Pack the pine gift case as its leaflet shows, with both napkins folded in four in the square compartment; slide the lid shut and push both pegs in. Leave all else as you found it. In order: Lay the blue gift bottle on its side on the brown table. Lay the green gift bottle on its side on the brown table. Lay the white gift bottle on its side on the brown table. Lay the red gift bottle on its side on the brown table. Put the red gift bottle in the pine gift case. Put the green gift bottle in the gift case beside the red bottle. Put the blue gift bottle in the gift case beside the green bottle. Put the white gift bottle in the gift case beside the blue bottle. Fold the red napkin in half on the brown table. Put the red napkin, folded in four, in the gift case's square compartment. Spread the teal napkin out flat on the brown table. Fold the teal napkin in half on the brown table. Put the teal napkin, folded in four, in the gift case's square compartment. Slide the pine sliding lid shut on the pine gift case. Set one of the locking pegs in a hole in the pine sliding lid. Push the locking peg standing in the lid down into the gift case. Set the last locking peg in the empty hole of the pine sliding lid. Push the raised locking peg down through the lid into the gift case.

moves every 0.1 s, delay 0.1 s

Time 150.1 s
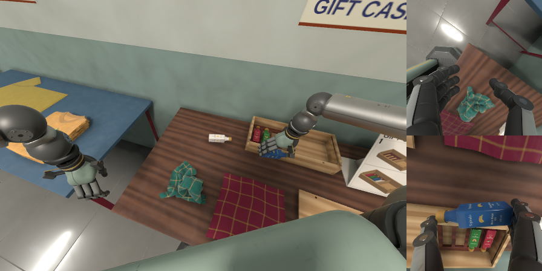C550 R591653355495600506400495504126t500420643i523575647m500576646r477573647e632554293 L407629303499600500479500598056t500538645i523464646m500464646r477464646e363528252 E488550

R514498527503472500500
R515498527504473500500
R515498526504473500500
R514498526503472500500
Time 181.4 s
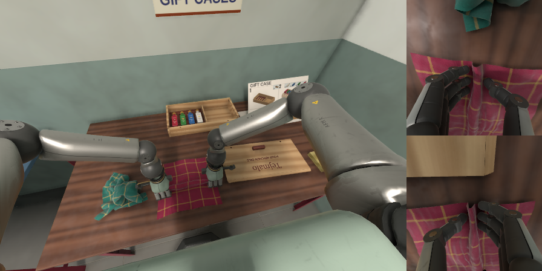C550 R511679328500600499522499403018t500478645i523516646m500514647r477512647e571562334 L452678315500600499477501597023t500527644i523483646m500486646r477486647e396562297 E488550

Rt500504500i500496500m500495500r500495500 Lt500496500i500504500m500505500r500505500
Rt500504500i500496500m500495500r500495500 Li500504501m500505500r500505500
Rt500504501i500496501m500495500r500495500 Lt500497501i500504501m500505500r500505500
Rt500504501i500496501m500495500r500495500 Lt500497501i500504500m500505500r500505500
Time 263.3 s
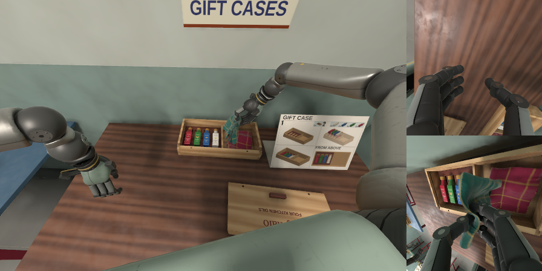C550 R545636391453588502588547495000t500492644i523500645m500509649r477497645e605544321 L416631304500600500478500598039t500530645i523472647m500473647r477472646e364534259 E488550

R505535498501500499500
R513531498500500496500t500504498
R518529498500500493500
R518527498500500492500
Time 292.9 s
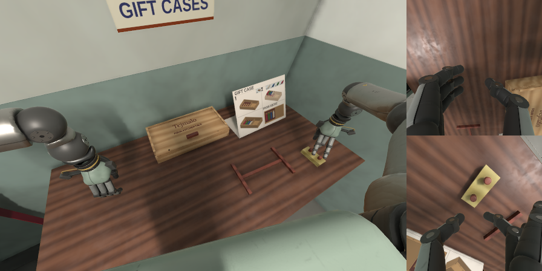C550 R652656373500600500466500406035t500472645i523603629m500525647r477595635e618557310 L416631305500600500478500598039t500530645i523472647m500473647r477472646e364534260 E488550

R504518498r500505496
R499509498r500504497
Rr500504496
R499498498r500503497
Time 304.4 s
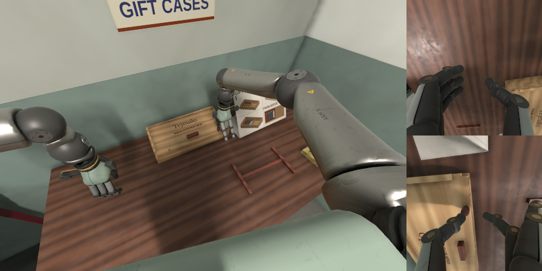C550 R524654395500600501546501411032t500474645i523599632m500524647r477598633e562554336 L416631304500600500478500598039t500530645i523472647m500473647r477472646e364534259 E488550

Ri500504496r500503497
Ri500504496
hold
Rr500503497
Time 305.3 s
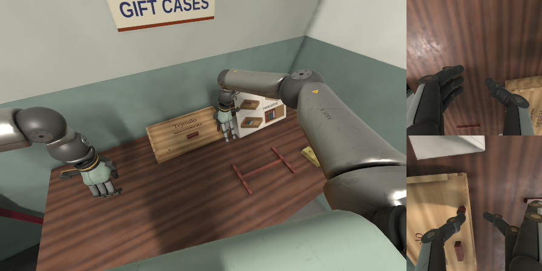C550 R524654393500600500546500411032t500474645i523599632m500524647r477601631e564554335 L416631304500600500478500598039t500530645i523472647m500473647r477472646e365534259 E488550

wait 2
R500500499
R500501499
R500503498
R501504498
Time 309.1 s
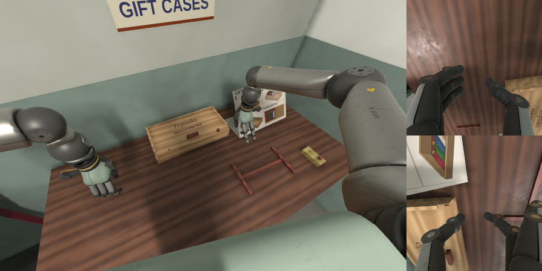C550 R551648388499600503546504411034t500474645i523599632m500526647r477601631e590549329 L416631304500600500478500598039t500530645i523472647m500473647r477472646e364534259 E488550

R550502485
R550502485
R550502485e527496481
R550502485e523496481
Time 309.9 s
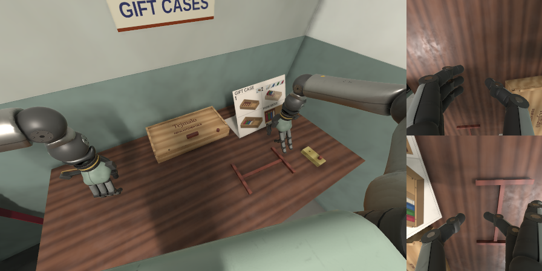C550 R595651376499600501546502411034t500474645i523599632m500526647r477601631e617548311 L416631305500600500478500598039t500530645i523472647m500473647r477472646e364534260 E488550

R550502485
R550502485
R549502485
R549502485
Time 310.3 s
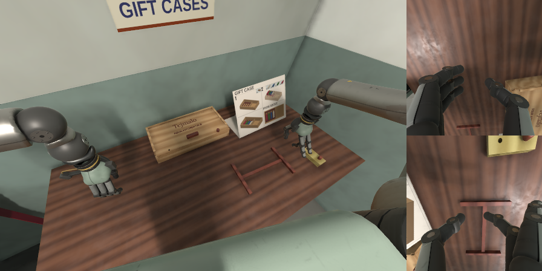C550 R617652371499600501546501411034t500474645i523599632m500526647r477601631e625549303 L416631305500600500478500598039t500530645i523472647m500473647r477472646e364534260 E488550

R549502486
R550502485499500499500
R549502485
R549502486
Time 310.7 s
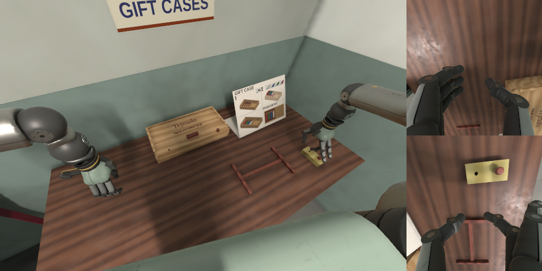C550 R639653365499600500546500411034t500474645i523599632m500526647r477601631e629551297 L416631305500600500478500598039t500530645i523472647m500473647r477472646e364534260 E488550

R550502486
R543508487500500499500
R530518490
R516522495
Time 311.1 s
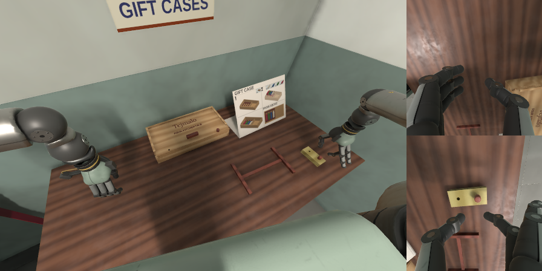C550 R658656360500600500546500411034t500474645i523599632m500526647r477601631e629553297 L416631305500600500478500598039t500530645i523472647m500473647r477472646e364534260 E488550

R506520497
R500513498
hold
R499499499500500500500
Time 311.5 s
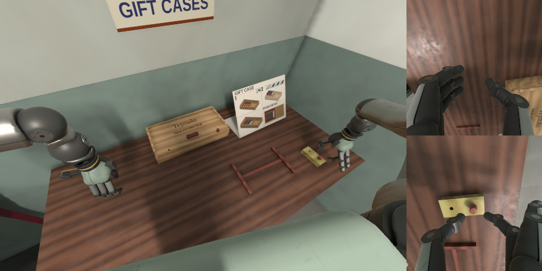C550 R662664359500600500546500411034t500474645i523599632m500526647r477601631e626558300 L416632305500600500478500598039t500530645i523472647m500473647r477472646e364534259 E488550

hold
hold
hold
hold
hold
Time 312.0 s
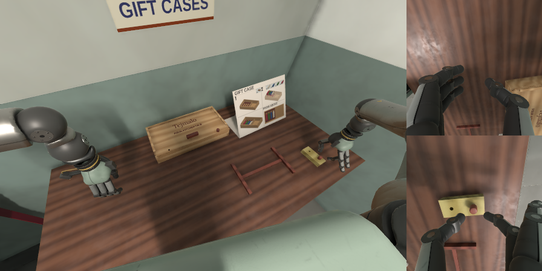C550 R662664359500600499546500411034t500474645i523599632m500526647r477601631e626558300 L416631305500600500478500598039t500530645i523472647m500473647r477472646e364534260 E488550

R497498499
hold
R498498499
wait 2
R500503498
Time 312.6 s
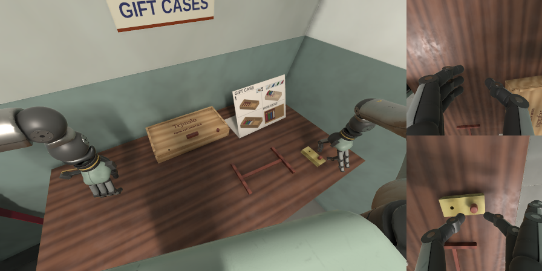C550 R661664359500600499546499411034t500474645i523599632m500526647r477601631e626558300 L416631305500600500478500598039t500530645i523472647m500473647r477472646e364534260 E488550

R500508497
R500513497
R500516498t500502500i500504497m500498500r500502498
R500513498t500505500m500495500
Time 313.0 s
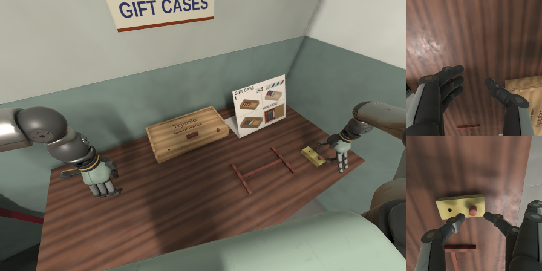C550 R661668359500600499546500411034t500474645i523599632m500526647r477601631e625560301 L416631305500600500478500598039t500530645i523472647m500473647r477472646e364534260 E488550

R499508498
R499503498t500505500m500495500r500502498
Rt500505500m500495500
Rt500505500m500495500
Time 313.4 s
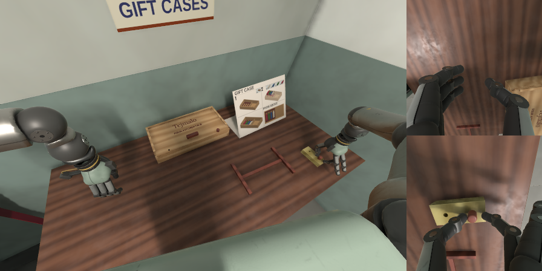C550 R661672358500600499546499411025t500478645i523602629m500521647r477600631e624563302 L416631305500600500478500598039t500530645i523472647m500473647r477472646e364534260 E488550

Rt500505500m500495500
Rt500499500m500495500
Rt500499500m500495500
Rm500495500
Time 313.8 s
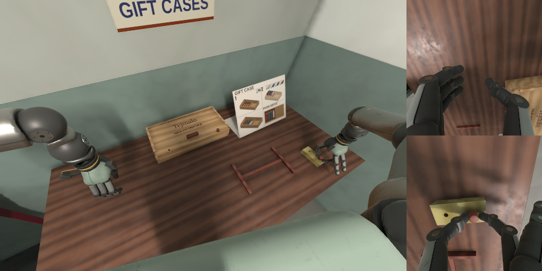C550 R661672358500600500546500411016t500481645i523603629m500515647r477600632e624563302 L416631305500600500478500598039t500530645i523472647m500473647r477472646e364534260 E488550

Rt500504499m500497499
R499499499t500510497i500497503m500490496r500500499
Rt500515494i500494505m500483491r500497502
R499498499t500515494i500494505m500481490r500494504
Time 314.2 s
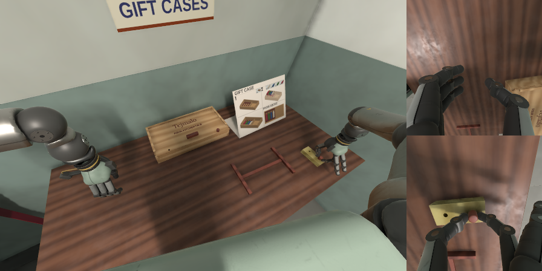C550 R661672358500600500546500411014t500481645i523602629m500513647r477599632e624563302 L416631305500600500478500598039t500530645i523472647m500473647r477472646e364534260 E488550

R499494499t500515494i500494505m500480490r500495504
R499489498i500494505m500480491r500497502
R499483498i500494505r500499501
R499479499i500494504
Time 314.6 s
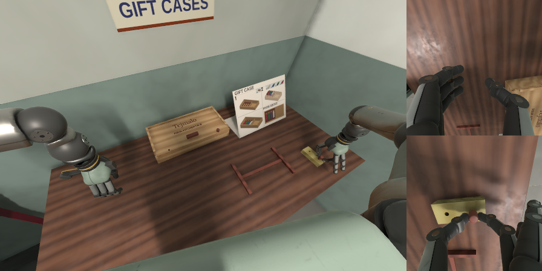C550 R661671358500600499546500411012t500482645i523595635m500512646r477591639e625562301 L416631305500600500478500598039t500530645i523472647m500473647r477472646e364534260 E488550

R499473499r500498501
R497468499i500497502r500499501
R488466500i500496503r500498501
R476468501i500496503r500497501
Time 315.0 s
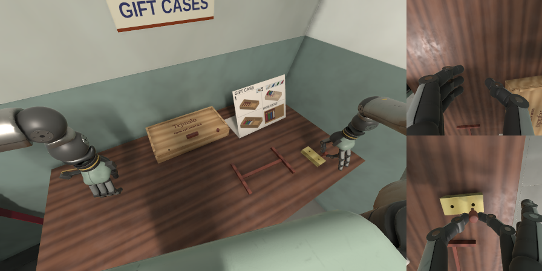C550 R661662358500600500546500411012t500483645i523589640m500512646r477589640e628556298 L416631305500600500478500598039t500530645i523472647m500473647r477472646e364534260 E488550

R462480501500501500500i500499501r500498501
R450490502i500502499r500496502
R445496502500501500500r500495503
R446497503500502500500
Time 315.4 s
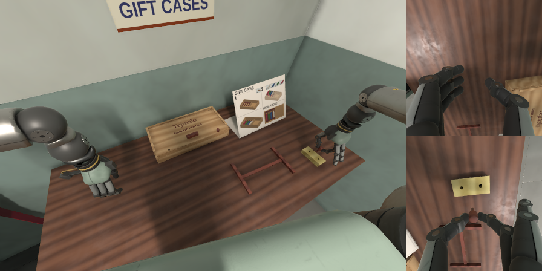C550 R646651360500600500545500411012t500483645i523587641m500512646r477586641e632552292 L416631305500600500478500598039t500530645i523472647m500473647r477472646e364534260 E488550

R446497502
R446497502500501501500e494496510 Le501499501
R446497502500501501500
R446496503500502501500
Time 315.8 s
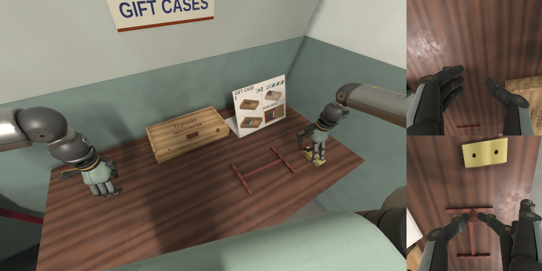C550 R623650361500600500543500410012t500483645i523589640m500512646r477581644e632551292 L416631305500600500478500598039t500530645i523472647m500473647r477472646e364533260 E488550

R446496502
R446497502499501500500
R447497502
R447497503500501500500
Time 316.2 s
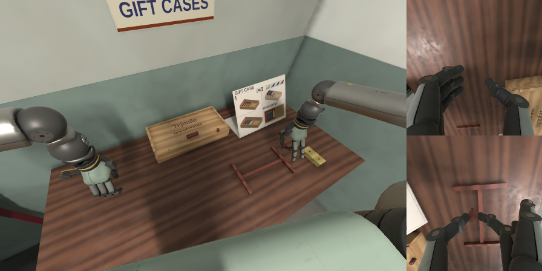C550 R600649362500600499541499409012t500483645i523589640m500512646r477581644e627550299 L416631305500600500478500598039t500530645i523472647m500473647r477472646e364533260 E488550

R446497502e480497525
R446497502500502501500e477496526
R447497503e473497527
R447497503500501500500
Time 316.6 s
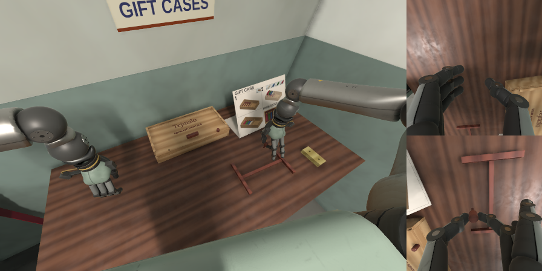C550 R577649364500600500539500408012t500483645i523589640m500512646r477581644e619549309 L416631305500600500478500598039t500530645i523472647m500473647r477472646e364533260 E488550

R446497502500501500500
R447497502
R447497503500501501500
R447497503500502501500e459494524
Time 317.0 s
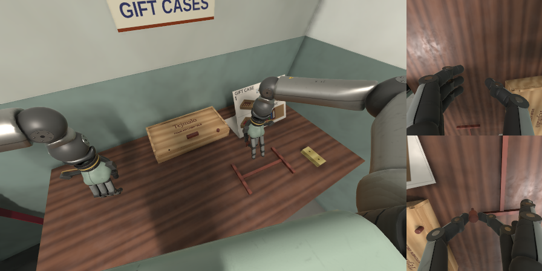C550 R554648365500600500538499407012t500483645i523589640m500512646r477581644e606549320 L416632305500600500478500598039t500530645i523472647m500473647r477472646e365533260 E488550

R448498502e455490523 Le500502501
R448497503500501500500
R449497503500501499500
R447496503500501500500
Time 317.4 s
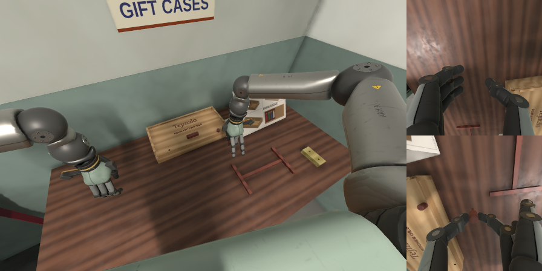C550 R531648367500600499536499407012t500483645i523589640m500512646r477581644e589546330 L416632304500600500478500598039t500530645i523472647m500473647r477472646e365534260 E488550

R447498503500501500500
R448498503e450497510
R448498503501502500500e445492506
R448497503
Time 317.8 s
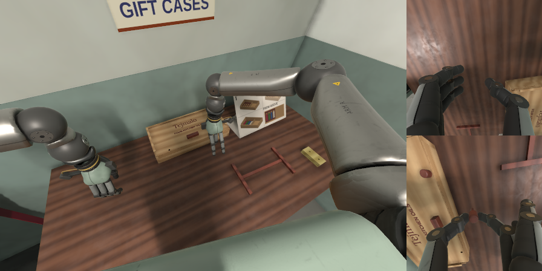C550 R508647368501600499534499406012t500483645i523589640m500512646r477581644e568547335 L416632304500600500478500598039t500530645i523472647m500473647r477472646e365534259 E488550

R448497503500501500500
R449496504500501501500
R457498503
R469499501500501500500
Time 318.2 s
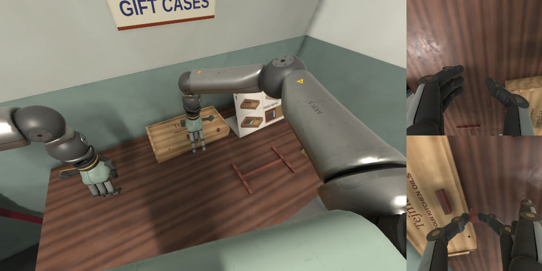C550 R485645370501600500532499405012t500483645i523589640m500512646r477581644e545545335 L416631304500600500478500598039t500530645i523472647m500473647r477472646e365533259 E488550

R485499500
hold
R503499500501500501500
hold
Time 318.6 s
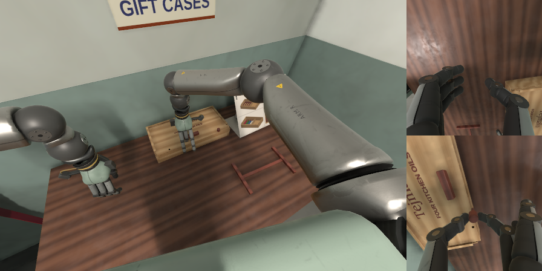C550 R476645370501600499531499405012t500483645i523589640m500512646r477581644e536547333 L417631304500600500478500598039t500530645i523472647m500473647r477472646e365533259 E488550

hold
hold
hold
R502499498
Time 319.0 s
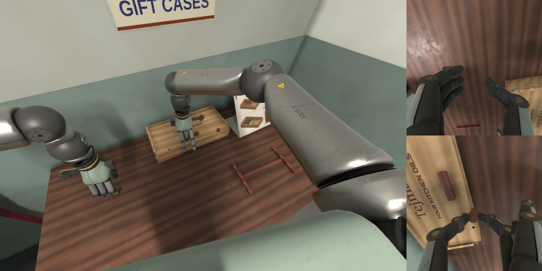C550 R476645370500600500531500405012t500483645i523589640m500512646r477581644e536547333 L416631304500600500478500598039t500530645i523472647m500473647r477472646e365533259 E488550

R503500498
hold
hold
hold
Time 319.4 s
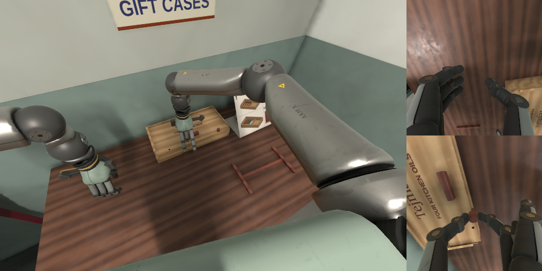C550 R476645370500600500531500405012t500483645i523589640m500512646r477581644e537547333 L416631304500600500478500598039t500530645i523472647m500473647r477472646e365533259 E488550

B500500501
B500500511
B500500528
B501500544
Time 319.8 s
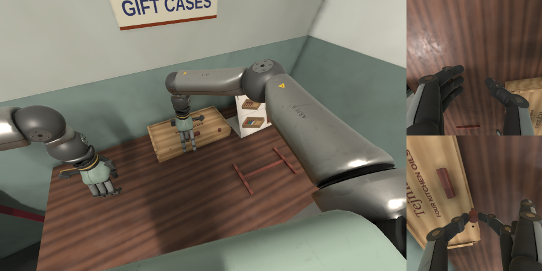C550 R476645370500600500531500405012t500483645i523589640m500512646r477581644e536547333 L416631304500600500478500598039t500530645i523472647m500473647r477472646e365533259 E488550

B501501551
B500501545
B500501529
hold
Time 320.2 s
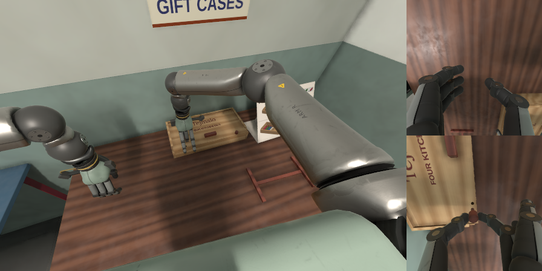C550 R477645370500600500531500405012t500483645i523589640m500512646r477581644e539547333 L417631304501600500478500598039t500530645i523472647m500473647r477472646e366533261 E488550

hold
hold
hold
hold
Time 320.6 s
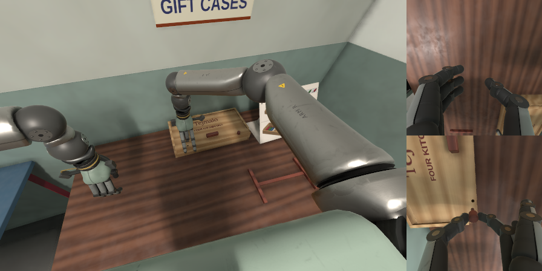C550 R477645370500600500531500405012t500483645i523589640m500512646r477581644e537547333 L417630304500600500478500598039t500530645i523472647m500473647r477472646e365533259 E488550

hold
hold
hold
hold
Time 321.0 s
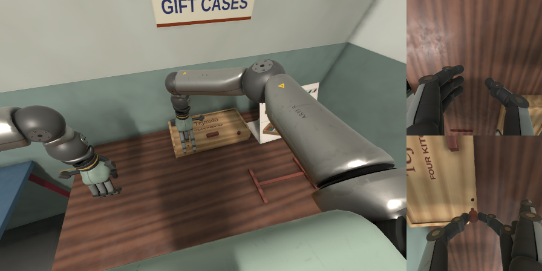C550 R476645370500600500531500405012t500483645i523589640m500512646r477581644e537547333 L416631304501600500478500598039t500530645i523472647m500473647r477472646e365533259 E488550

R503502500497500499500
R503506500494501498500
R502512499495501499500
R501517498
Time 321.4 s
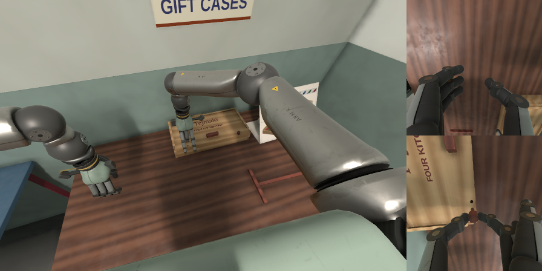C550 R477647370502600494530494405012t500483645i523589640m500512646r477581644e533548332 L416631304500600500478500598039t500530645i523472647m500473647r477472646e365533259 E488550

R502515499
R502511499
R502506499
hold
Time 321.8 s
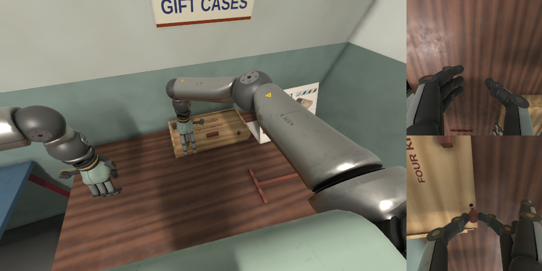C550 R477653370502600493530493405012t500483645i523589640m500512646r477581644e531553332 L416631304500600500478500598039t500530645i523472647m500473647r477472646e365533259 E488550

hold
hold
R503502500500500499500 L501499499
R505504502
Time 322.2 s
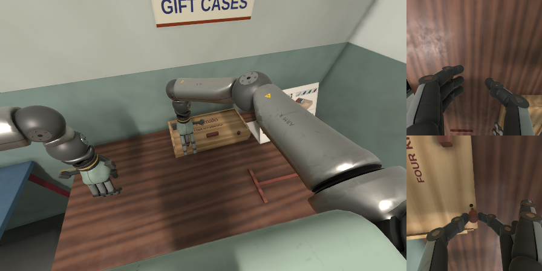C550 R477653370502600494530493405012t500483645i523589640m500512646r477581644e531553332 L416631304500600500478500598039t500530645i523472647m500473647r477472646e365533259 E488550

R504504501500500499500
R502503499
R500503498
R500503498
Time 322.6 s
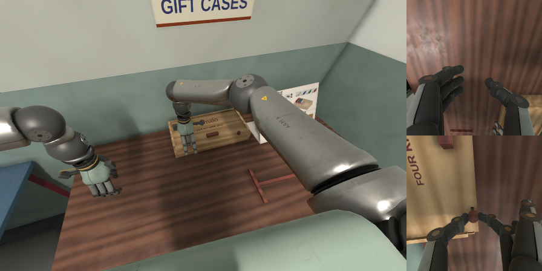C550 R478655371503600494530493405012t500483645i523589640m500512646r477581644e529554331 L416631304500600500478500598039t500530645i523472647m500473647r477472646e365533259 E488550

R500503498
R501502499
R502502499
hold
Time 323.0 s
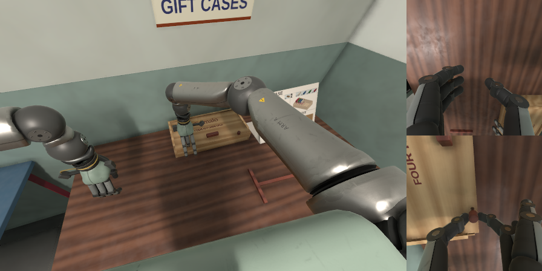C550 R477657371503600494530493405012t500483645i523589640m500512646r477581644e528556331 L416631304500600500478500598039t500530645i523472647m500473647r477472646e365533259 E488550

hold
hold
R501501499
R501503499
R501504498
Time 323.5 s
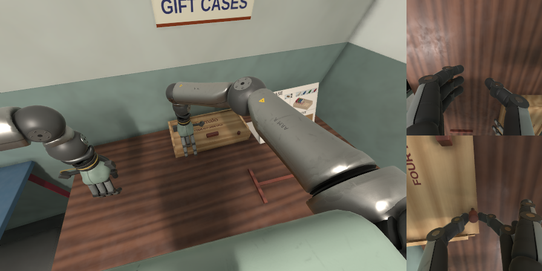C550 R477657371503600494530493405012t500483645i523589640m500512646r477581644e528556331 L416631304500600500478500598039t500530645i523472647m500473647r477472646e365533259 E488550

R502503498
R502503498
hold
hold
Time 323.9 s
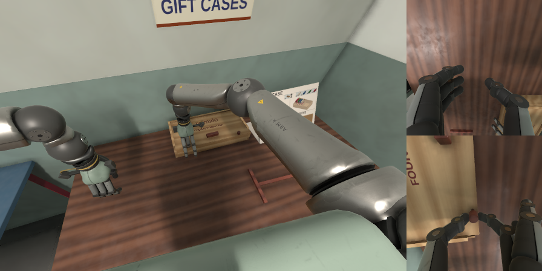C550 R477658371503600494530493405012t500483644i523589640m500512646r477581644e528557331 L416631304500600500478500598039t500530645i523472647m500473647r477472646e365533259 E488550

R502502499t500510496m500484493
Rt500503499m500494498
Rt500499500m500500501
R502502498m500501500
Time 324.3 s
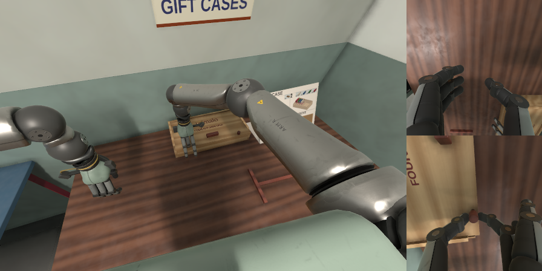C550 R477659371503600494530493405013t500483645i523589640m500513646r477581644e528557331 L416631305500600500478500598039t500530645i523472647m500473647r477472646e365533259 E488550

Rt500499500
R502500498t500499500m500500499
R501495498501500501500t500497500m500502500
R501490498502500501500t500492500i500504497m500509500r500507496
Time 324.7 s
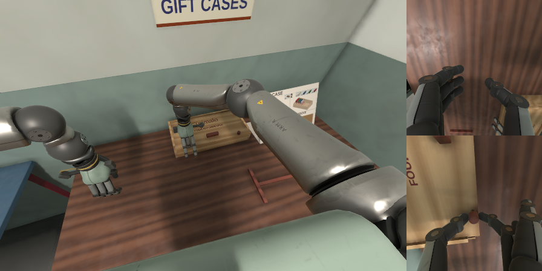C550 R477659371503600494530493405016t500481645i523589640m500515647r477581644e528557330 L416631304500600500478500598039t500530645i523472647m500473647r477472646e365533259 E488550

R503485497504500502500t500491500i500507495m500509500r500512493
R503483494505500503500t500495500i500510492r500515490
R505488489t500499500m500503500r500513490
R506496484
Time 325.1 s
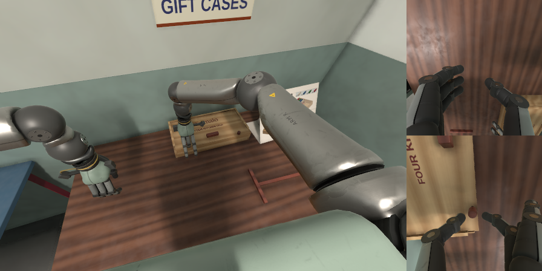C550 R478654370501600499531499405032t500473645i523595635m500523647r477592638e536553333 L416631304500600500478500598039t500530645i523472647m500473647r477472646e365533259 E488550

R506500485i500503498r500507495
R504500488r500506495
R503500493i500504497r500506494
Ri500505495r500504497
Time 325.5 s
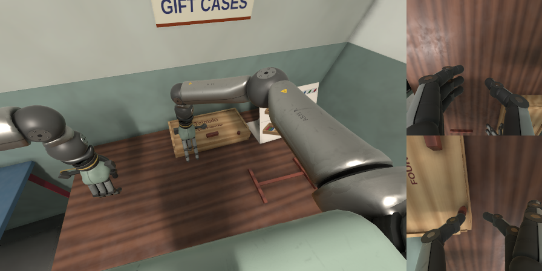C550 R479653365500600499531499405032t500474645i523597634m500524647r477598633e541552334 L416631304500600500478500598039t500530645i523472647m500473647r477472646e365533259 E488550

hold
Ri500504496
Ri500504496
R501501499501500500500i500504496
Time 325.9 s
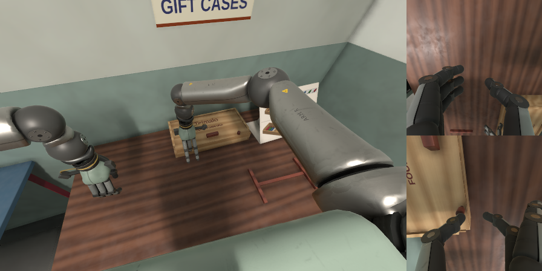C550 R480654364500600499531499405032t500474645i523599632m500524647r477603629e542552334 L416631304500600500478500598039t500530645i523472647m500473647r477472646e365533259 E488550

R501503499
R502504499
R502506499
R502508499i500504496
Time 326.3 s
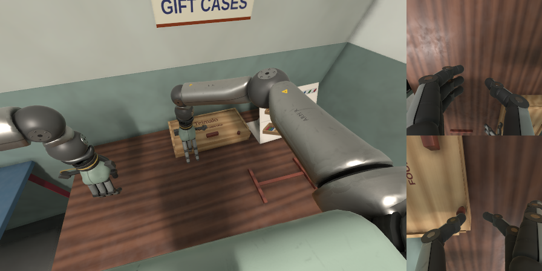C550 R480654364500600500530500405031t500475644i523598633m500524647r477603629e542552335 L416631304500600500478500598039t500530645i523472647m500473647r477472646e365533259 E488550

R501509499500499500500t500499501
R501509499
R502509499t500498502i500504496
R502509498t500497502
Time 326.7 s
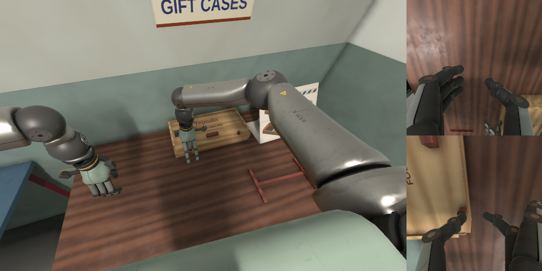C550 R479657365500600501531501405030t500476644i523598633m500524647r477603629e541554335 L416631305500600500478500598039t500530645i523472647m500473647r477472646e365533260 E488550

R502510498
R502510498t500496502i500504496
R502512498
R502515498t500495502
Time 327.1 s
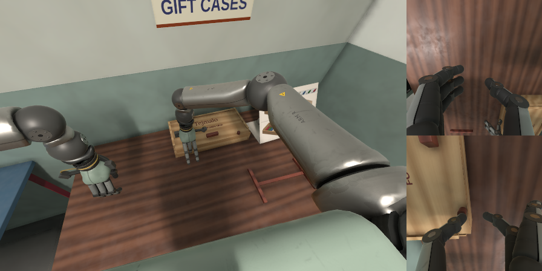C550 R479658365499600502531503405029t500477644i523598633m500524647r477603629e541555335 L416631305500600500478500598039t500530645i523472647m500473647r477472646e365533260 E488550

R502517497t500494502
R502519496t500493503i500504496
R503521496t500492504
R501500501500500500500t500490504
